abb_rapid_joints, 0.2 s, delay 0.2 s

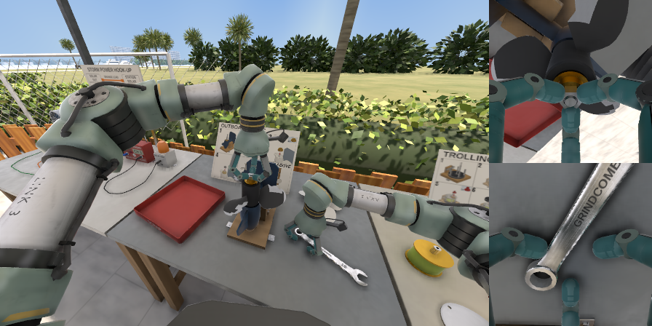R joints 82 37 -90 106 -131 106 77, 480 -165 2, 0 0 -100, -75 66 0, 46, tips 0 -31 132, 26 15 133, -26 15 133. L joints 115 14 -95 82 -105 117 -99, 503 28 250, 0 0 -100, -61 -79 0, 14, tips 0 15 131, 13 -7 132, -13 -7 132. Torso joints 256. Base. Camera 117 8 535, 85 9 -52, 10 -100 0
T_ROB_R: MoveAbsJ [82.1,37.0,-89.9,105.7,-131.0,105.6,77.2], vmax, fine, tool0;
T_ROB_R: g_MoveTo 45.7;
T_ROB_R: Set_thumb [0.0,-31.3,132.3];
T_ROB_R: Set_index [26.5,15.3,132.9];
T_ROB_R: Set_middle [-26.5,15.4,132.5];
T_ROB_L: MoveAbsJ [115.2,13.7,-94.6,81.8,-105.1,116.6,-98.6], vmax, fine, tool0;
T_ROB_L: g_MoveTo 14.1;
T_ROB_L: Set_thumb [0.0,15.3,131.3];
T_ROB_L: Set_index [13.0,-7.1,132.3];
T_ROB_L: Set_middle [-13.1,-7.1,132.4];
Set_torso [256.0];
Set_base [0.0,0.0,0.0];

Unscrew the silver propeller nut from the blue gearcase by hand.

T_ROB_R: MoveAbsJ [85.2,37.3,-89.2,106.3,-129.1,108.0,76.0], vmax, fine, tool0;
T_ROB_R: g_MoveTo 50.4;
T_ROB_R: Set_thumb [0.0,-33.5,134.4];
T_ROB_R: Set_index [30.5,18.3,136.9];
T_ROB_R: Set_middle [-30.5,17.4,136.5];
T_ROB_L: MoveAbsJ [114.5,13.8,-93.3,81.6,-106.7,118.1,-75.7], vmax, fine, tool0;
T_ROB_L: g_MoveTo 0.0;
T_ROB_L: Set_thumb [0.0,10.7,128.8];
T_ROB_L: Set_index [4.0,-2.2,126.1];
T_ROB_L: Set_middle [-4.1,-2.1,126.2];
Set_base [-0.1,0.1,0.0];
